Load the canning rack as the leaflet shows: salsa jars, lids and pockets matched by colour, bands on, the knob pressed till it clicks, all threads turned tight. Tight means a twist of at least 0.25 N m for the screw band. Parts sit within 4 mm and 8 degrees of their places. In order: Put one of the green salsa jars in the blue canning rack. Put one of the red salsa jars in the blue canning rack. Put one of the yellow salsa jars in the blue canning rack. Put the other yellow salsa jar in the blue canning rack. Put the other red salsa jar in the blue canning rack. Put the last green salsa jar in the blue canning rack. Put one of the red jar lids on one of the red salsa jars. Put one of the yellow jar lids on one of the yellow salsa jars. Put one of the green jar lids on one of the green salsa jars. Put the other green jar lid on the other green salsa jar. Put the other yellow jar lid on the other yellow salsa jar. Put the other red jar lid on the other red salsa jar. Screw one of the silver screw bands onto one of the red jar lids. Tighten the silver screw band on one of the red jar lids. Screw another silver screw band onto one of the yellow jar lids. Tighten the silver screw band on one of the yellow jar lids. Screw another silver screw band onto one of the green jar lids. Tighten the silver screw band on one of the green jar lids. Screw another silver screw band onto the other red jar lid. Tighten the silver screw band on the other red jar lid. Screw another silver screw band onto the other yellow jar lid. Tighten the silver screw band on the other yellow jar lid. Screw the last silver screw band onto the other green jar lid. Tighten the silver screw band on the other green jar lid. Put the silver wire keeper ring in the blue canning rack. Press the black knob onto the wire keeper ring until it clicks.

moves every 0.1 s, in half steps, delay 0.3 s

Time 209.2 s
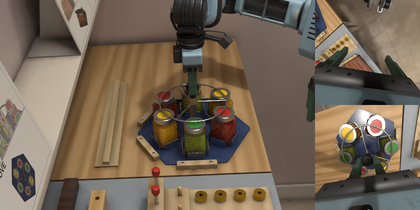C534 R510666504500600500499500400032e538630572 L573639419500600500567500426110e634598375

R500506500
R500510500
R500514500
R498520501
R498524501
R498528501502500499500
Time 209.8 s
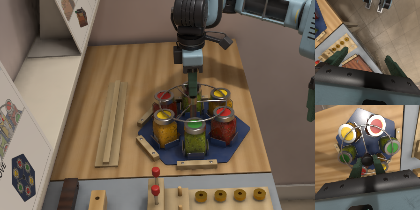C534 R510666504499600500498500400032e538630572 L573639419500600500567500426110e634598375

hold
hold
R500518500
R500512500
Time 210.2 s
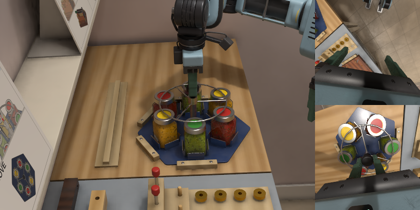C534 R510666504499600500499500400032e538630572 L574639419499600500567500426110e634598375

R500506500
R500502500
R500498500
R500496500
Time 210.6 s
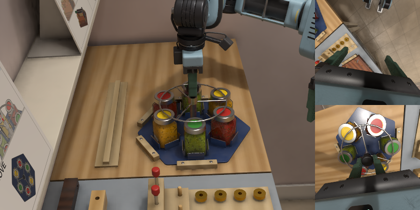C534 R510666504499600500499500400032e538630572 L573639419500600500567500426110e634598375

R500496500499500498500
hold
hold
R500500500500500500500
hold
hold
hold
R500500500500500500522
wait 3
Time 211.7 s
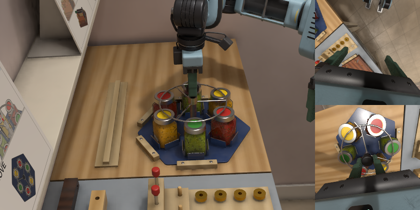C534 R510666504500600500499500400032e538630572 L573639419500600500567500426110e634598375

R500494500
R500476500
R500454500
R500426500
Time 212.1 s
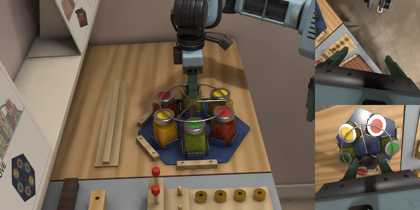C534 R510666504500600500499500400054e538630572 L573639419500600500567500426110e634598375

R501418502499500498500
R503438505
R503458508
R503464508
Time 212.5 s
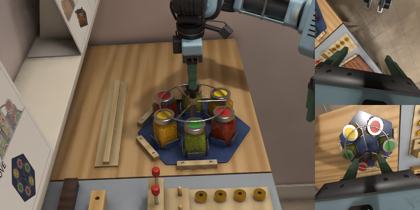C534 R510656504499600500499500400054e537628570 L573639419500600500567500426110e634598375

R501464506e504472500
R503464508e512458504
R502464515501500502500e516462511
R506460525e519466516
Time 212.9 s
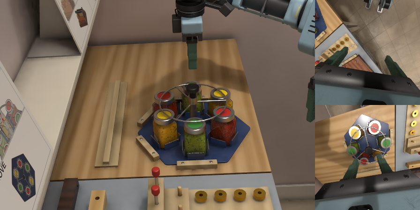C534 R510645505500600500498500400054e536624569 L573639419500600500567500426110e634598375

R507460526e523464518
R507470526e523470518
R505470527e523474518
R508476535e529476524
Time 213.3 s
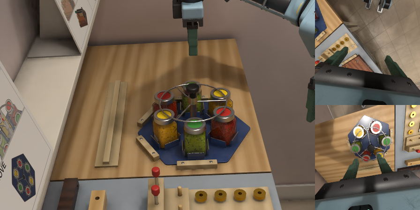C534 R511637508500600500499500400054e539616571 L573639419500600500567500426110e634598375

R510484543500502500500e533486531
R512486546e533490531
R511488548e536488532
R512494549e540492534
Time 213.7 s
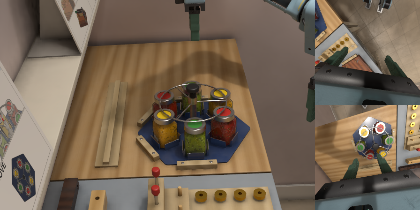C534 R513631515500600500499500400054e545610575 L573639419500600500567500426110e634598375

R514504553e541502536
R514508557e544506536
R515510559e554496537
R517520565e575480541
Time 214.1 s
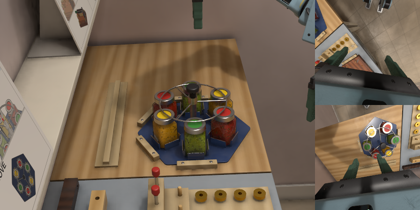C534 R516629525500600500499500400054e553609582 L573639419500600500567500426110e634598375

R518528571e593466539
R520536577e603460533
R521544583e603464525
R521550579e584488521
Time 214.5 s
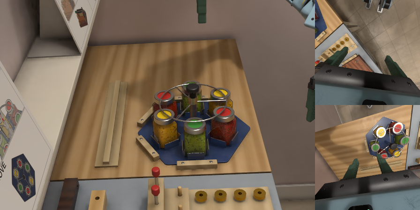C534 R519632537500600500499500400054e566608591 L573639419500600500567500426110e634598375

R517554569501502502500
R511548548
R506534525502500499500
R503518508
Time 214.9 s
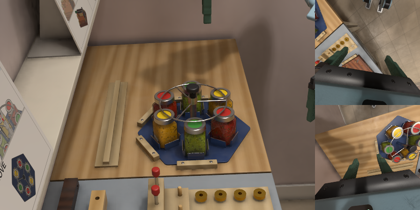C534 R524641554500600499499499400054e587602596 L573639419500600500567500426110e634598375

R501506502
R500500500
hold
hold
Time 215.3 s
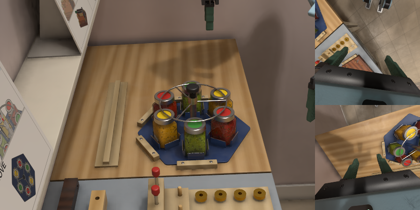C534 R526649561500600500499500400054e593604599 L573639419500600500567500426110e634598375

hold
hold
hold
hold
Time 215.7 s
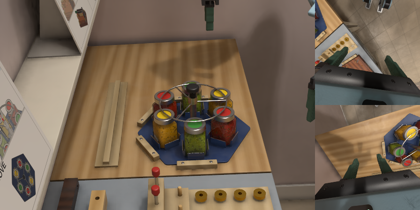C534 R526649561500600500499500400054e593604599 L573639419500600500567500426110e634598375

hold
hold
hold
hold
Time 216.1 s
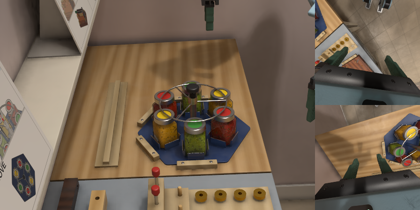C534 R526649561500600500499500400054e593604598 L573639419500600500567500426110e634598375

done
